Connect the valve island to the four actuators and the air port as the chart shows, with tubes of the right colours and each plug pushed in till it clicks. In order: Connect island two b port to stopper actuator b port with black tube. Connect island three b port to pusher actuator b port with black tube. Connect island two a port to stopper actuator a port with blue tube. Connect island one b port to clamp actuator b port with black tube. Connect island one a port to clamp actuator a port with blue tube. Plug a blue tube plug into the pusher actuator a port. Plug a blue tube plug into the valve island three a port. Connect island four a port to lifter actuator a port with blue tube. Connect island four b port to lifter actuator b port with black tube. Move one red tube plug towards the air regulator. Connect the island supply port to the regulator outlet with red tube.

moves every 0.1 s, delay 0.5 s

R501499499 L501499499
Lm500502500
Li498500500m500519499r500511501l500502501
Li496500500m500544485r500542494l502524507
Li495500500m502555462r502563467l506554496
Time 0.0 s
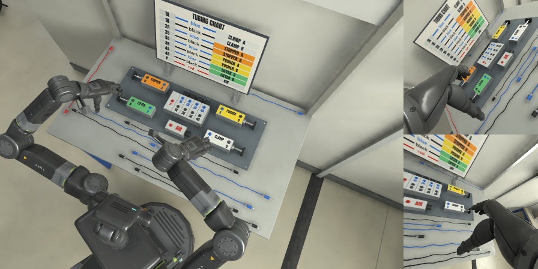C569 R496741325500600500576500565096t515488623i521606624m504606625r487607622l472604602e527708248 L411742378500600500424500435096t515512623i521394624m504394625r487393622l472396602e333732330

Lm502540457r503550448l507560468
Li498500500m502517470l505538455
Ll501511465
Lm500501494l500500486
Lm500500495r500500498l500498495
Rm500498500 Lr500499496l501499497
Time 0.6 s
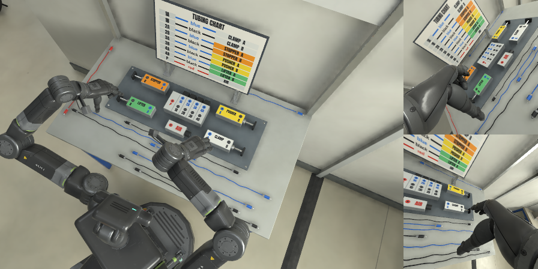C569 R496741325500600500576500565096t515488623i521606624m504606625r487607622l472604602e527708248 L411742378500600500424500435073t515512623i516395624m505453591r489457590l477451597e333732330

Ri498500500m500481499r500489501l500498501 Lr500499496
Ri496500500m500456485r500458494l502476507 Lr500500498l500500499
Ri495500500m502445462r502437467l506446496 Lr500500499
Rm502460457r503450448l507440468
Ri498500500m502483470l505462455
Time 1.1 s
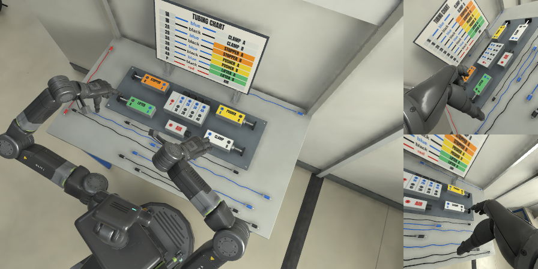C569 R496741325500600500576500565096t515488623i521606624m504606625r487607622l472604602e527708248 L411742378500600500424500435072t515512623i515394624m506457575r490460569l479461561e333732330

Rl501489465
Rm500499494l500500486
Ri500499500m500500495r500501495l500501494
R500496499t500506501i500494501 L500495499t500494501i500505501
R500490499t500511501i500489501e494492498 L500489499t500489501i500511501
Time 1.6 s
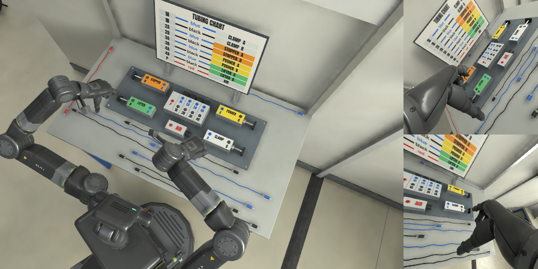C569 R496741325500600500576500565071t515488623i516604624m506544582r490539575l479538576e527708248 L411742378500600500424500435072t515512623i515394624m506457574r490460566l479461560e333732330

R500484499t500512501i500486498e490485494 L501484499t500488501i500512501
R501480498t500511499i500486492e489485494 L501480498t500490499i500513495
R500484498t500511493i500486485e492490497 L501483498t500490494i500513487
R500492499t500513485i500489486 Lt500488485i500513483
Rt500510484i501490491 Lt501489484i501510488
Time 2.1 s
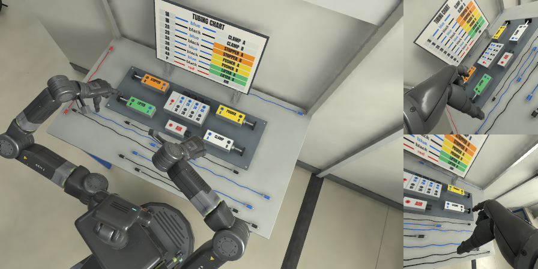C569 R496740325500600500576500565062t515494624i515598625m506543574r490540566l478539560e526706248 L411740378500600500424500435063t515506624i515401625m506457574r490460566l479461560e334731330

Rt501509489i502490497 Lt501491488i502510495
R501499499t501511495i501494499 Lt501489495i501510499
Rt501510499i500495500 Lt501490499i501505500
Rt500503500i500497500 Lt500496500i500504500
R501498498 L500497498
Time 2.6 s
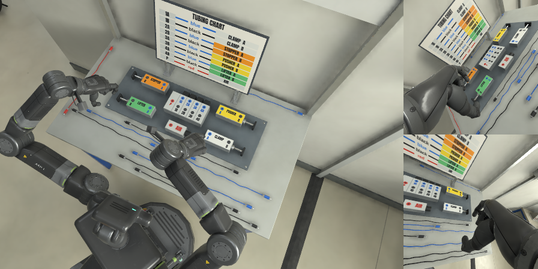C569 R496734325500600500576500565031t516514611i516576608m506543574r490540566l478539560e523702246 L411735378500600500424500435032t516487611i516423609m506457574r490460566l479461560e335728331

R502498498t500499500
Rt501503500i500499500 Lt500497500
Rt501504500 L501499499
Rt500502499i500497499r500500499 Lt501497500
Rt500501500i500499500r500500499 Lt500500499i500503499l500500499
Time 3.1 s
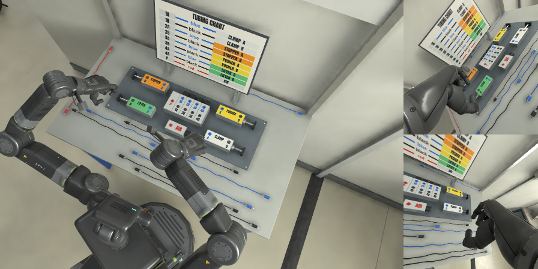C569 R496734325500600500576500565017t516523607i517568608m506543574r490540566l478539560e523702246 L411735378500600500424500435017t517477607i517433608m506457574r490460566l479461560e335728331

R500498498t500501499i500498499 L501498499t500499500i500501500l501500500
R499492498t500501500i500501500r500500501e499497502 L500492498t500499499i500502499e500503508
R499483497e498491502 L499483497t500499500i500499500e501501514
R499477498501500499500e496485502 L499476498501500499500e501495515
R500477498e496484501 L500477499e502489513
R501481499500500500500e497485501 L502480499500500501500e502489512
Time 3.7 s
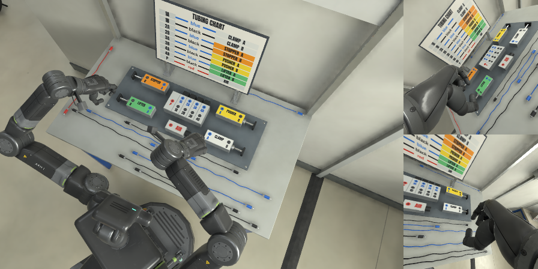C569 R496733325500600500576500565013t517526607i517566608m506543574r490540566l478539560e523702245 L411734378500600500424500435013t517474606i517434607m506457574r490460566l479461559e335728331

R503491500499500501500e499492502 L503489500e504495512
R503499501e500499503 L503497501e503502509
R503501501
R501499500
hold
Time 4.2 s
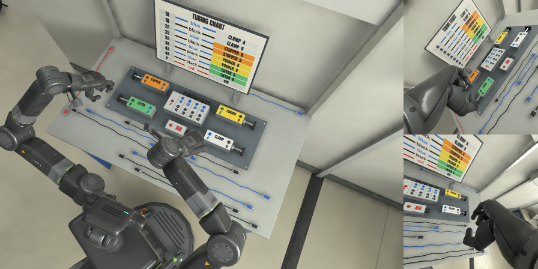C569 R496724324501600501576499565013t517527606i517567607m506543574r490540567l478539560e522695245 L410725377501600501424501435012t517473606i518434607m506457574r490460566l479461560e336724338

hold
L501499499
L503502500499499500500
L505508502497498499500
L508515504495497499500e505514510
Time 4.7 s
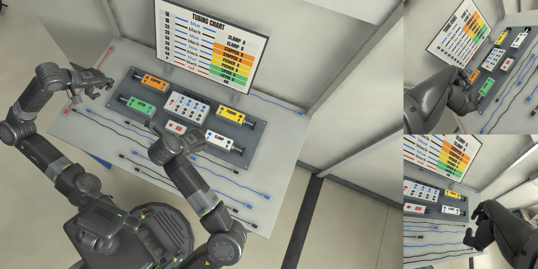C569 R496723325500600500576500565013t517527606i517567607m506543574r490540567l478539560e523695246 L411724378500600500424500435012t517473606i518434607m506457574r490460566l479461560e337725340

L512522505493496498500e508520515
L518528505491495499500e510522517
L524532503490495499500e514522519
L531536500490495500500e519524522
L538537497490495500500
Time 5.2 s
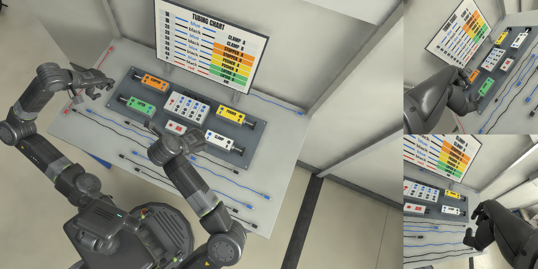C569 R496723325500600500576500565013t517527606i517567607m506543574r490540567l478539560e523695246 L412726378501600497425499434012t517473606i518434607m506457574r490460566l479461560e338727341

Re499500501 L545538492491495501500e530525525
L550537487492496502500e535522526
L555533481494497503500e542518526
L557531475496498504500e546513524
L557527469499499505500e547505521
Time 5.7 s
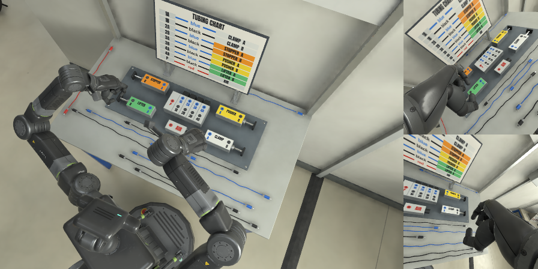C569 R496723325500600500576500565013t517527606i517567607m506543574r490540567l478539560e523695246 L424743380503598481431488428012t517473606i518434607m506457574r490460566l479461560e347739352

L555523465502499505500e549499518
L552520461505499504500e552496515
L547517460507500504500e551493512
L541513462509500503500e551486507
L535511463511500502500e546483504
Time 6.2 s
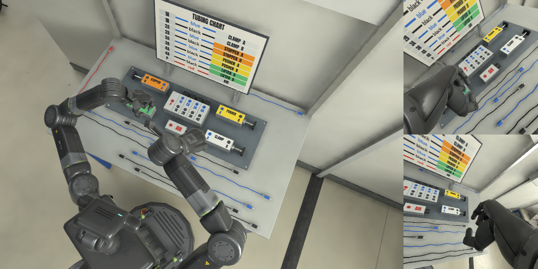C569 R496723325500600500576500565013t517527606i517567607m506543574r490540567l478539560e523695246 L451762370499595469437476427012t517473606i518434607m506457574r490460566l479461560e370748366

L529509466512500501500e542482501
L523507471512501500500e537481498
L519506475511501499500e534481495
L514505480509501499500e526483495
L511504484508501499500e521484495
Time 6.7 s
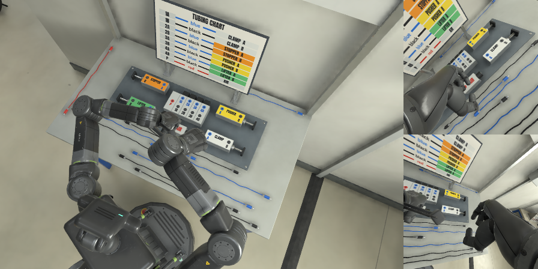C569 R497723325500600500576500565013t517527606i517567607m506543574r490540567l478539560e522695246 L476771352492598480439480423012t517473606i518434607m506457574r490460566l479461560e397742371

L507502488507500499500e517487495
L505500492505500499500e511492497
L502499496
hold
hold
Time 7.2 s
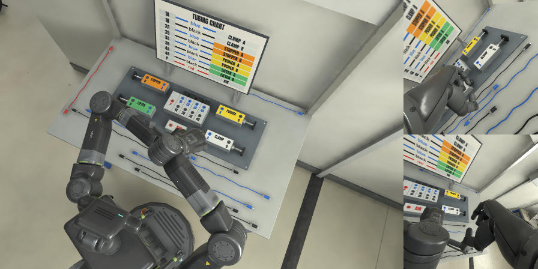C569 R496723325500600500576500565013t517527606i517567607m506543574r490540567l478539560e522695246 L486776340492600500438495422012t517473606i518434607m506457574r490460566l479461560e414733369

L500499498
hold
hold
hold
hold
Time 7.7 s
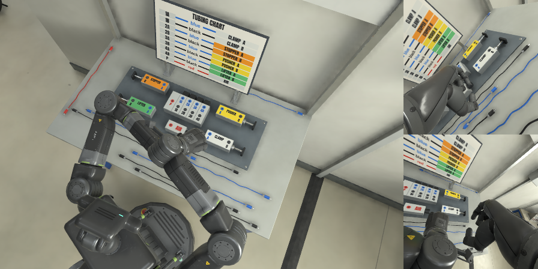C569 R496723325500600500576500565013t517527606i517567607m506543574r490540567l478539560e522695246 L488776338493600505438500422012t517473606i518434607m506457574r490460566l479461560e417731368

R500500498501500502500
R500503498501500506500
R500506498501500511500e510506495
R500508498502501516500e514508491
R499509497503501520500e518512489
R498510497504502525500e522518487
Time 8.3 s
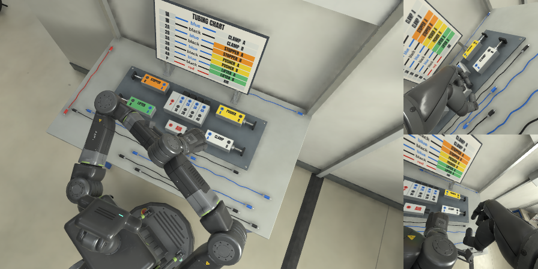C569 R496723325499600500576501565013t517527606i517567607m506543574r490540567l478539560e523695246 L488776337493600505438500422012t517473606i518434607m506457574r490460566l479461560e417731368

R498509496505504530500e525521483
R498506495505506535500e527525480
R499502493505508539500e528528476
R502497492505510543500e528531471
R508491492504513547500e527535468
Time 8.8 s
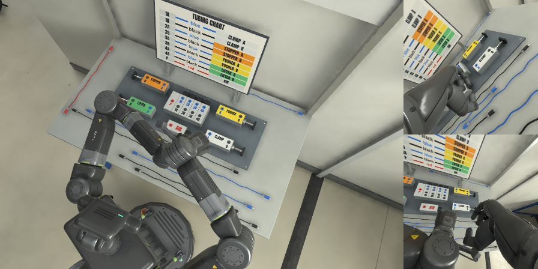C569 R495728325469595504574521564013t517527606i517567607m506543574r490540567l478539560e531701241 L488776337493600505438500422012t517473606i518434607m506457574r490460566l479461560e417731368

R516484491504516552500e526539463
R527480490503519555500e523543458
R541477488502522557500e518541454
R556478486500525560500e513541449
R571482483499527561500e507540446
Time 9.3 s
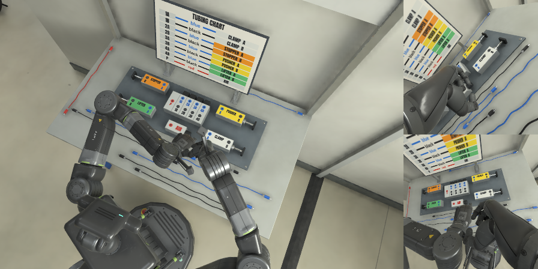C569 R493726323416550521552563557013t517527606i517567607m506543574r490540567l478539560e545716228 L488776337493600505438500422012t517473606i518434607m506457574r490460566l479461560e417731368

R587490477498529563500e501539441
R598503469497531564500e495535440
R607519460497533565500e489530440
R611531452497534565500e484522442
R607533448499534562500e483513452
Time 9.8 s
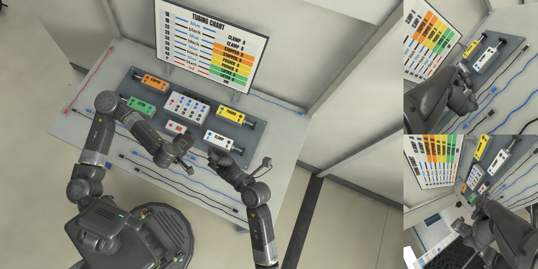C569 R518713318430459559491586550013t517527606i517567607m506543574r490540567l478539560e553737203 L488776337493600505438500422012t517473606i518434607m506457574r490460566l479461560e417731368

R600533446502535561500e485508465
R587536445505534558500e487503473
R575543442506533556500e488501477
R561552437506533555500
R545558434506532553500
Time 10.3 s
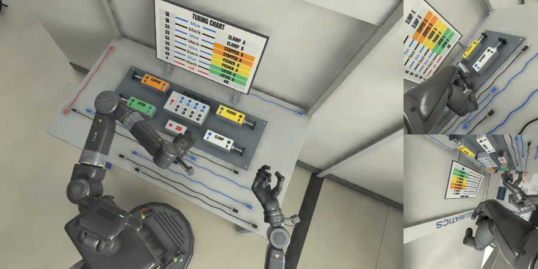C569 R577722297541442571443545569013t517527606i517567607m506543574r490540567l478539560e547749173 L489776337493600505438500422012t517473606i518434607m506457574r490460566l479461560e417731368

R530556435506531550500
R517549445507529546500
R506536461508526541500
R499526476509524538500
R493517487509520534500
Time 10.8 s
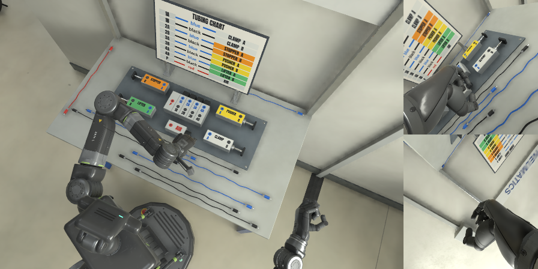C569 R617750264596516523478490597013t517527606i517567607m506543574r490540567l478539560e541750161 L489776337493600505438500422012t517473606i518434607m506457574r490460566l479461560e417731368

R488512492509517532500
R485509494507515529500
R483506496505513525500
R483504499504510522500
R484502500504508519500
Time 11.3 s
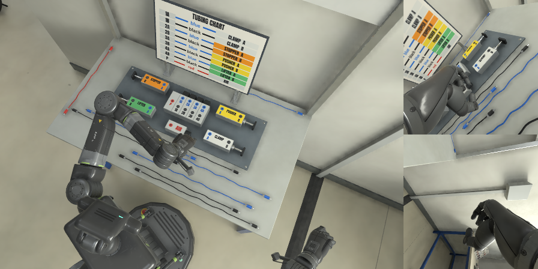C569 R619771244563578493535480592013t517527606i517567607m506543574r490540567l478539560e540749160 L489776337493600505438500422012t517473606i518434607m506457574r490460566l479461560e417731368

R485500500503506516500
R487499500502505512500
R491498500501503508500
R494499500500502505500
hold
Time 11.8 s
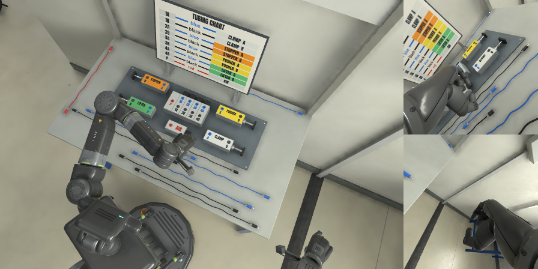C569 R610776242521598493560493580013t517527606i517567607m506543574r490540567l478539560e542748164 L489776337493600505438500422012t517473606i518434607m506457574r490460566l479461560e417731368

hold
hold
hold
hold
R497498501
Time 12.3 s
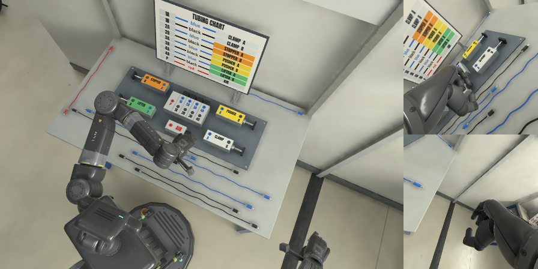C569 R606777242507600494565500576013t517527606i517567607m506543574r490540567l478539560e543748165 L489776337493600505438500422012t517473606i518434607m506457574r490460566l479461560e417731368

R496498502
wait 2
R499498500
hold
B499500501
B492502507
B479505519
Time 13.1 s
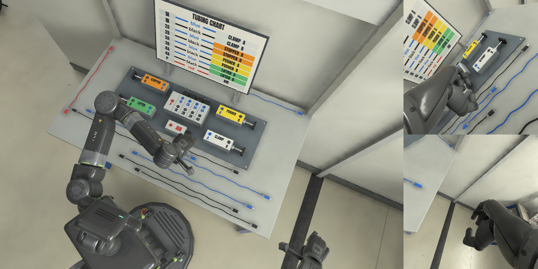C569 R605776242507600494565500576013t517527606i517567607m506543574r490540567l478539560e543748165 L489776337493600505438500422012t517473606i518434607m506457574r490460566l479461560e417731368

B464508532
B452509541
B446510547
B445511548
B449510544
B457508537
B470506527
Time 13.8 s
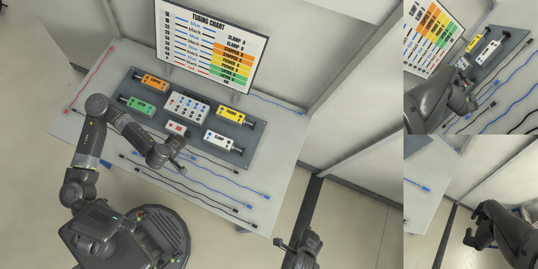C569 R595777250507600494559500581013t517527606i517567607m506543574r490540567l478539560e536748167 L472777336492600505443500418012t517473606i518434607m506457574r490460566l479461560e392730359

B484503515
hold
hold
hold
hold
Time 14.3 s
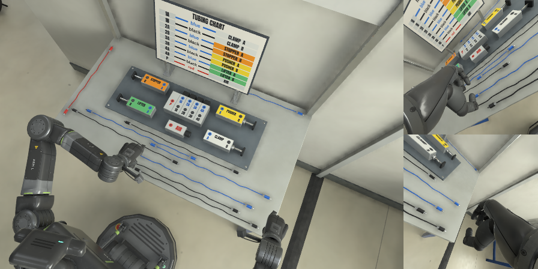C569 R567776261508600496545500589013t517527606i517567607m506543574r490540567l478539560e525748172 L431776326493600504457500410012t517473606i518434607m506457574r490460566l479461560e353731339

hold
hold
hold
hold
hold
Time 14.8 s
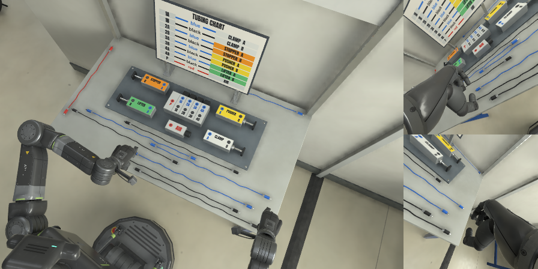C569 R566777263508600496544500590013t517527606i517567607m506543574r490540567l478539560e524748172 L430777326492600503459500409012t517473606i518434607m506457574r490460566l479461560e352731338

hold
hold
hold
hold
hold
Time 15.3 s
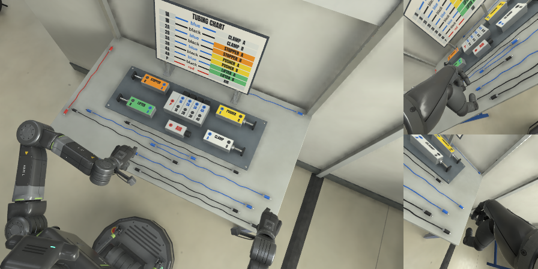C569 R565776262508600496544500590013t517527606i517567607m506543574r490540567l478539560e524748172 L429776326492600503459500409012t517473606i518434607m506457574r490460566l479461560e352731338

hold
L498499500
L497500500
L497500500
hold
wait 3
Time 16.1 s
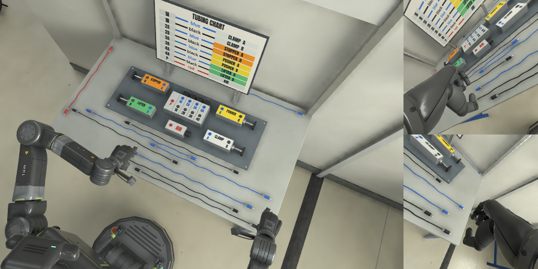C569 R565776262508600496544500590013t517527606i517567607m506543574r490540567l478539560e524748172 L429776326492600504459500409012t517473606i518434607m506457574r490460566l479461560e351731338

hold
R498510499 L498506500
R498524499 L498514499
R497538498 L498527499
R497545498 L499537499
R497550498 L499546498
R497549499 L498549498e503524501
R498544499 L498548498e503523500
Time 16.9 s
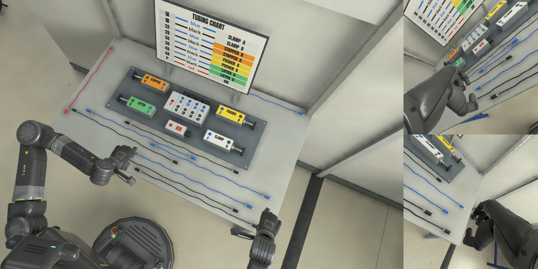C569 R565781262508600496544500590013t517527606i517567607m506543574r490540567l478539560e524749171 L428779326492600503459500409012t517473606i518434607m506457574r490460566l479461560e351733338

R498537499 L498543499e502522500
R498528499 L498533499e503518499
R499520500 L498524499
R499511500 L499514499
R499506500 L498507499
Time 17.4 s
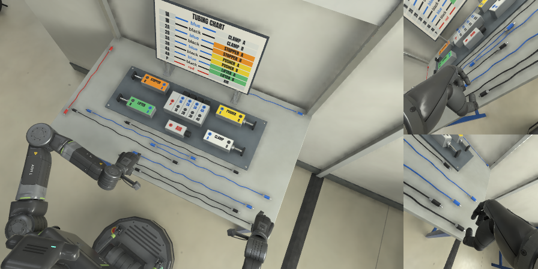C569 R564806262508600496544500590013t517527606i517567607m506543574r490540567l478539560e523755169 L428803325492600503459500409012t517473606i518434607m506457574r490460566l479461560e352745339

R499503499 L498503498
L497503496
L498504496
Ri499500502 L498504497
L499503498
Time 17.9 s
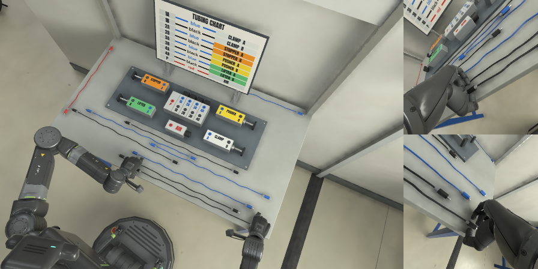C569 R564816262508600496544500590012t517527606i518566607m506543574r490540567l478539560e522757169 L428814325492600503459500409012t517473606i518434607m506457574r490460566l479461560e353751338

hold
Ri500501502 L499502499i500500501
hold
Lt501501500
Ri499502502 Li500500502
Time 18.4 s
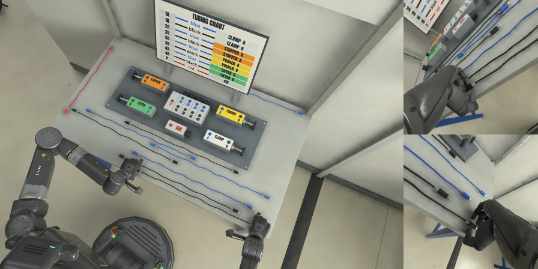C569 R564816262508600497544499590012t517527606i517566607m506543574r490540567l478539560e522757169 L427816323493600504459500409012t517472606i517433607m506457574r490460566l479461560e354752338

hold
R498502499t501499501 Lt500500501
R499501499
Ri499502503 Li499500502
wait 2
Rt500505500i501495501 Lt500495500i500505501
Ri501495500 Li501505500
Ri501494500 Li501505500
R499502498t499503499i500495500 Li500505500
Ri500495500 Lt500499500
Rt500502500i500496501 Lt500498500i500504501
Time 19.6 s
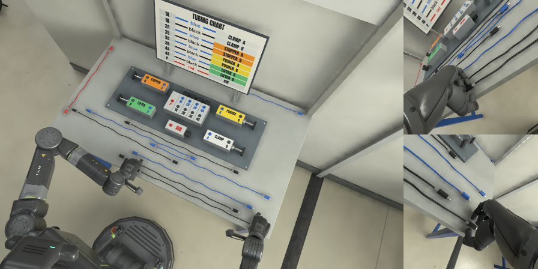C569 R564816262508600497544499590012t518528607i517566608m506543574r490540567l478539560e522757169 L427816323493600504459501409011t517472607i517434608m506457574r490460566l479461560e354752338

Rt500499500i500499500r500500499 Lt500497500i500504501
Rt501502498i501498498m500500497r500500497l501501498 Lt500500499i500501500
Lt501497498i501503499m500500499r500500498l500500499
Rt501504498i501496499m500500497r500500497l501500497 Lt501496498i501504498m500500497r500500497l500500497
Rt500502499m500500497r500500497l500500497
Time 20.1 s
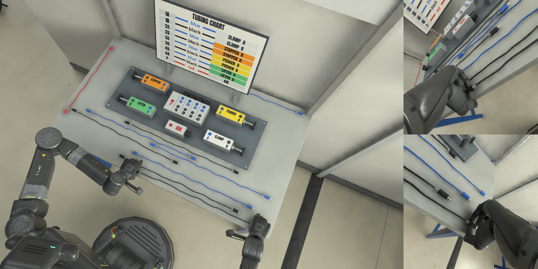C569 R564816262508600497544499590003t517532607i518558608m506543574r490540567l478539560e522757169 L428816323493600504459501409004t517467607i518440607m506457574r490460566l479461560e354752338

Rm500500497r500500497 Lm500500497r500500497l500500497
Rm500500497r500500497l500500498 Lm500500497r500500497
Rm500500497r500500497l500501498 Lm500500497r500500497l501499498
Lm500500497r500500497l501499498
R499501499499500499500m500501498r500501498l500501498
